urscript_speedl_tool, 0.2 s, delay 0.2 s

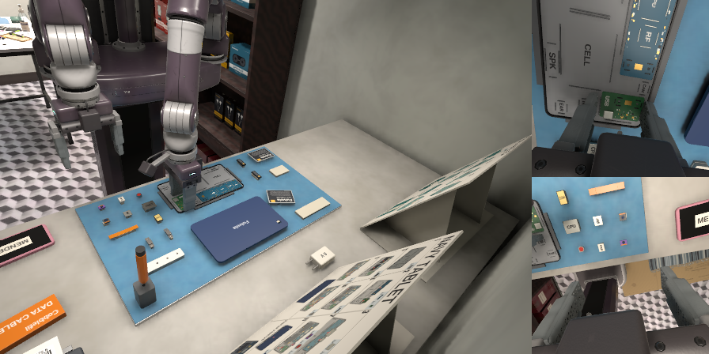R -309 423 569, 1 100 -1, -76 0 -65, 94. L -130 551 602, 1 100 0, 64 0 -77, 53. Base. Camera 578, 9 60 79, 99 -14 0

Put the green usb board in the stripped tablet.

speedl(in_tool([0.000, 0.000, 0.000, 0.00, 0.00, 0.00]), a=5) # right
rq_move(0) # right
speedl(in_tool([0.002, 0.014, -0.017, 0.00, 0.00, 0.00]), a=5) # left
rq_move(110) # left
set_base([0.000, 0.000, 0.00])
